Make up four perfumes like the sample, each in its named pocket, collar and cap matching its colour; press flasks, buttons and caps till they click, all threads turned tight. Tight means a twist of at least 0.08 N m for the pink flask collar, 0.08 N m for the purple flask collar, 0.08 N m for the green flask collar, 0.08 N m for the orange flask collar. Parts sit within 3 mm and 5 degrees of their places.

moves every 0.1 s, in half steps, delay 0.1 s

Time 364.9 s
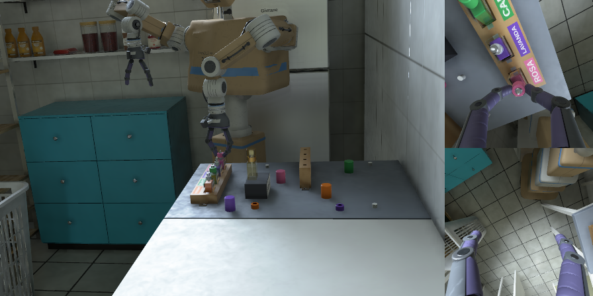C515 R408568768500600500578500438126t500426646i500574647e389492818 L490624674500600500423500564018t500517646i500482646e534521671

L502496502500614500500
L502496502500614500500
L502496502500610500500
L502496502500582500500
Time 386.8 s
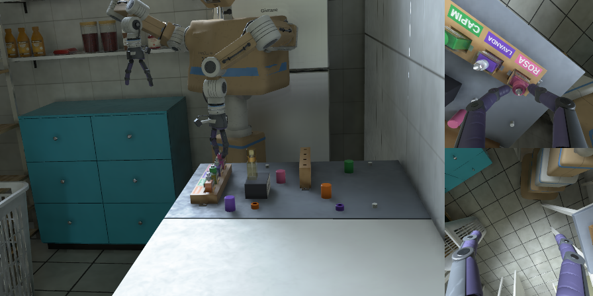C515 R408568768500600500578500438126t500426646i500574647e389493818 L490623674500600500454500589030t500524646i500477646e535521671

L534454480500444500500t500497500i500502500
L552470468500428500500t500493498i500510497
L564484460500420500500t500502501i500498501
L570498456500420500500t500496499i500507499e562506488
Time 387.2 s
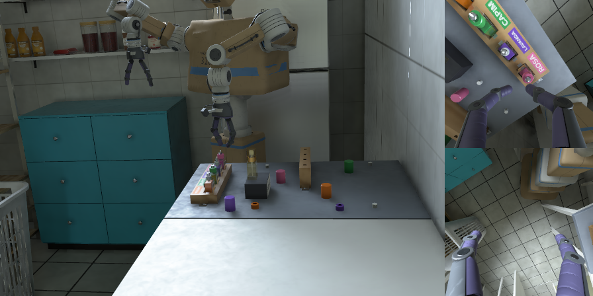C515 R408568768500600500578499438126t500426646i500574647e389493818 L496614670500600500427500568020t500519645i500482645e544516669

L572508454500422500500t500504501i500495502e556510492
L572520454500420498500t500502501
L570532456500420498500
L564548460500424500500
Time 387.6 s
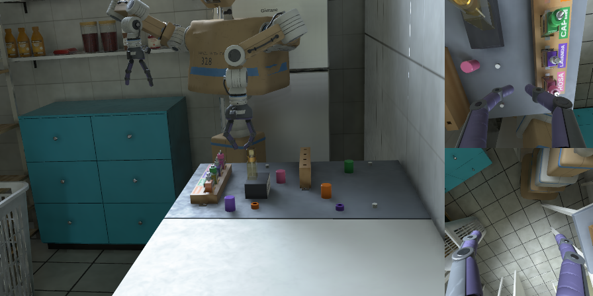C515 R408568768500600500578500438126t500426646i500574647e389493818 L511615660500600500401500517021t500520645i500482646e558518667

L556560466500430500500
L538564478498446500500
L522560488498462500500
L510548496498478500500
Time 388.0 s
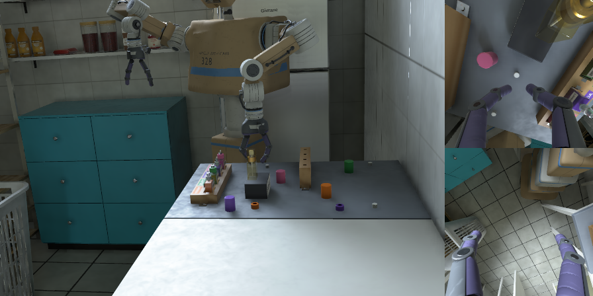C515 R409568768500600500578500438126t500426646i500574647e389493818 L522628652500600500405500468024t500521646i500480646e565527666

L504532500498490500500
L500516502
L500504504
hold
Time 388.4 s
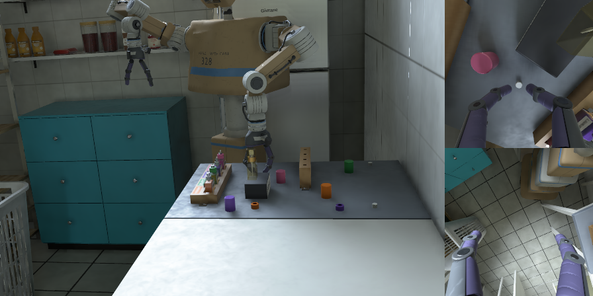C515 R408568768500600500578500438126t500426646i500574647e389493818 L523636651500600500410500457024t500521646i500480646e564533666

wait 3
L500496502
hold
L500496504
hold
hold
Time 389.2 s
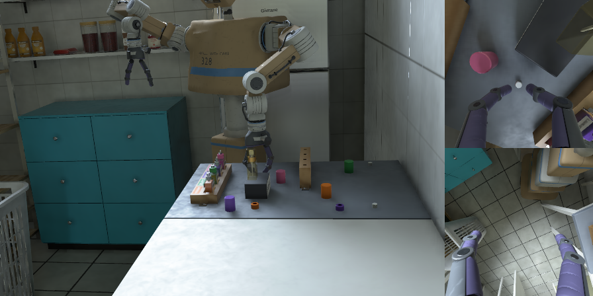C515 R408568768500600500578500438126t500426646i500574647e389493818 L523636652500600500409500458024t500521646i500480646e564533666

hold
L500504502
L500512504
L502518504
L502518502t500495500i500504500
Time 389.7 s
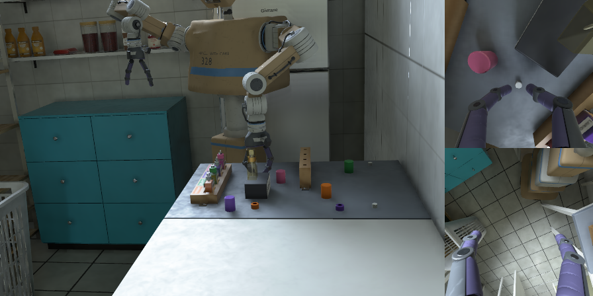C515 R408568768500600500578500438126t500426646i500574647e389493818 L523637652500600500409500458024t500521646i500480646e564534666

L500514502
L500510502t500495500i500504500
Lt500495500i500505500
Lt500495500
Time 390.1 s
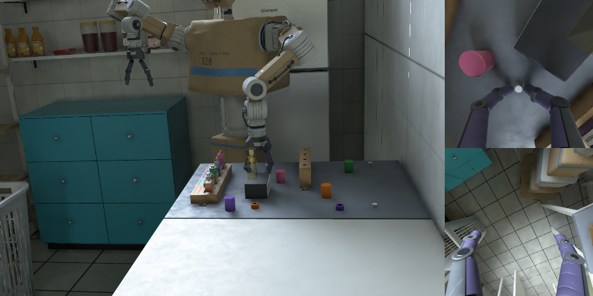C515 R408568768500600500578500438126t500426646i500574647e389493818 L523641652500600500409500458016t500516646i500483646e563536666

Lt500495500i500505500
Lt500498499i500503499
Lt500496498i500508497
Lt500494497i500510496
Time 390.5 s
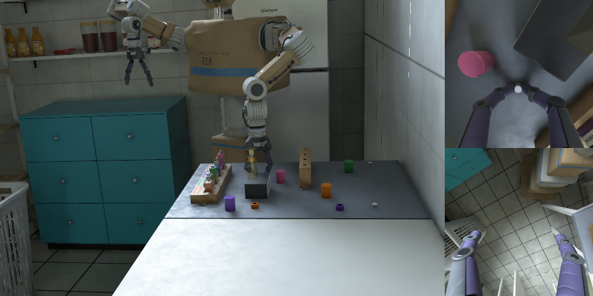C515 R408568768500600500578500438126t500426646i500574647e389493818 L523641652500600500409500458011t500513646i500486647e563536666

Li500509496
Lt500493497i500510496
hold
Li500509497
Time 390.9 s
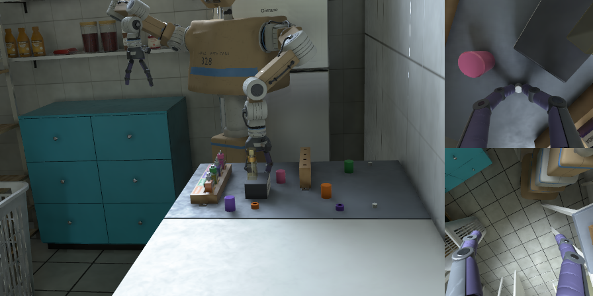C515 R408568768500600500578500438126t500426646i500574647e389493818 L523641652500600500409500458009t500512646i500487646e563536666

L500486502
L500466502
L490442498
L478424494
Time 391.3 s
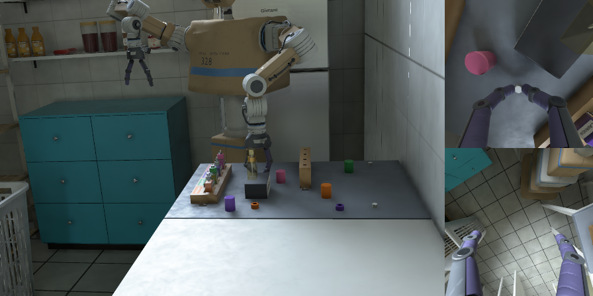C515 R408568768500600500578500438126t500426646i500574647e389493818 L523637652500600500409500458009t500512646i500486646e564534666

L458414486e470452498
L440418480e442452502
L422428472
L412442468
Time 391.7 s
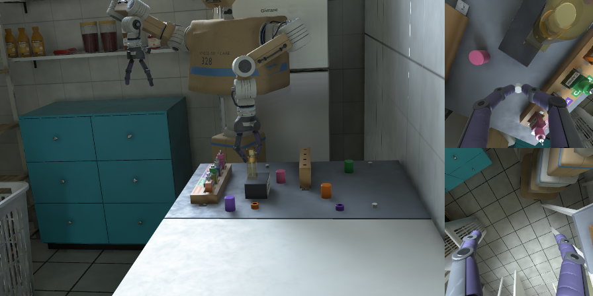C515 R408568768500600500578500438126t500426646i500574647e389493818 L513621648500600500409500458009t500512646i500486646e559525666

L406456466
L408468466
L418482470500500500500
L432496474
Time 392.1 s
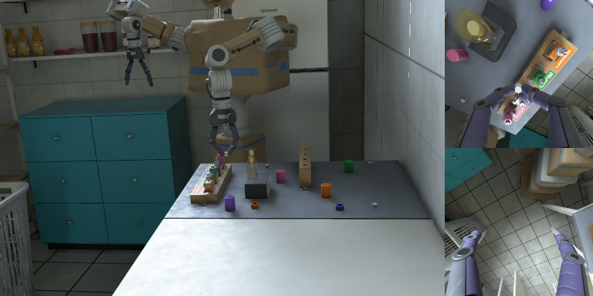C515 R408568768500600500578500438126t500426646i500574647e389492817 L494613640500600501409501458009t500512646i500486646e537522670

L448506482
L472514490
L492516496
hold
